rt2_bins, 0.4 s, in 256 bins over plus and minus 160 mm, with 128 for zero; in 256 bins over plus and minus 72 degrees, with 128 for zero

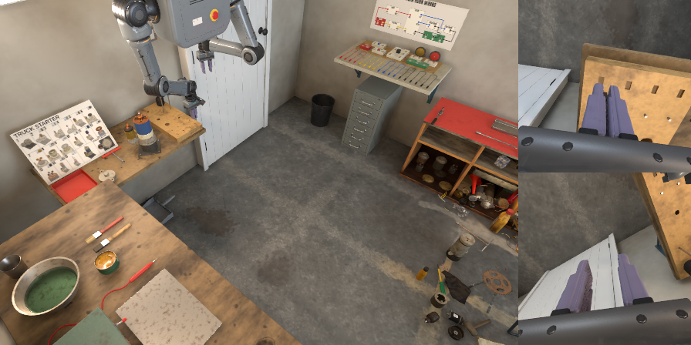R 250 -266 317, 0 0 -100, 34 94 0, 35. L 196 -76 103, 0 -1 -100, 3 100 0, 7. Base. Camera -1151 902 1266, 45 -54 -72, -76 -65 1

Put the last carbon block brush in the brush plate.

0 128 128 128 128 128 128 161 137 183 164 128 128 116 255 128 128 128
